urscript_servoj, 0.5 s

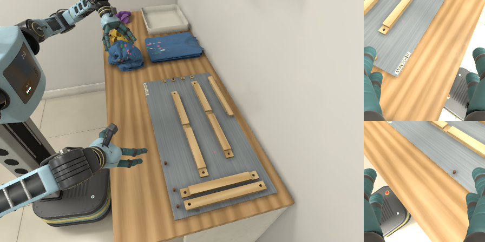R joints 20 79 -3 99 -59 78 -129, 473 -331 239, 32 69 -65, 82 -55 -18, 112, tips 19 -66 131, 19 66 131, -19 66 131, -19 -66 131. L joints 20 71 5 121 -72 79 -106, 437 236 263, 35 -64 -68, -82 -57 11, 112, tips 19 66 131, 19 -66 131, -19 -66 131, -19 66 131. Torso joints 622. Base. Camera 600 -745 798, 8 66 -75, 99 -12 1
servoj([0.3453, 1.3747, -0.0474, 1.7321, -1.0234, 1.3653, -2.2471]) # right
rq_move(0) # right
set_thumb([0.019, -0.066, 0.131]) # right
set_index([0.019, 0.066, 0.131]) # right
set_middle([-0.019, 0.066, 0.131]) # right
set_ring([-0.019, -0.066, 0.131]) # right
servoj([0.3438, 1.2342, 0.0892, 2.1098, -1.2620, 1.3724, -1.8496]) # left
rq_move(0) # left
set_thumb([0.019, 0.066, 0.131]) # left
set_index([0.019, -0.066, 0.131]) # left
set_middle([-0.019, -0.066, 0.131]) # left
set_ring([-0.019, 0.066, 0.131]) # left
set_torso([0.622])
set_base([0.000, 0.000, 0.0000])

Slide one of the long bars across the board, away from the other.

servoj([0.3445, 1.3733, -0.0487, 1.7317, -1.0245, 1.3642, -2.2478]) # right
servoj([0.3520, 1.2344, 0.0804, 2.1066, -1.2620, 1.3727, -1.8500]) # left
set_base([0.095, 0.040, -0.1465])
